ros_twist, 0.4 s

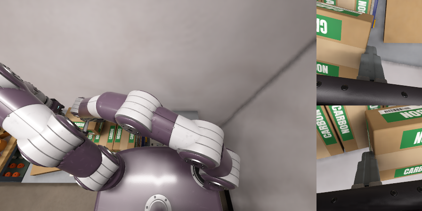R 311 307 475, 25 16 -96, -4 99 15, 0. L 318 496 478, -1 -4 -100, 1 100 -4, 0. Base. Head 0 58. Camera 23 4 1087, 52 0 -85, 0 -100 0

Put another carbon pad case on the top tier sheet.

right_twist: {linear: {x: -0.008, y: -0.001, z: 0.000}, angular: {x: 0.00, y: -0.01, z: 0.00}}
right_gripper: {position: 0.000}
left_twist: {linear: {x: -0.008, y: 0.000, z: 0.002}, angular: {x: 0.00, y: -0.01, z: 0.00}}
left_gripper: {position: 0.000}
cmd_vel: {linear: {x: -0.258, y: 0.000}, angular: {z: 0.004}}
head: {pan: 0.00, tilt: 0.00}
